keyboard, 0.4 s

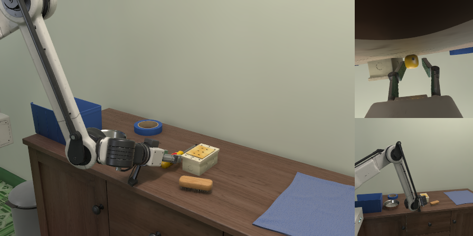R -15 549 1100, 54 40 73, -80 0 59, 46. Base. Camera 576, 0 35 94, 100 -1 0

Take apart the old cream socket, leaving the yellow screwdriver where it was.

> f3
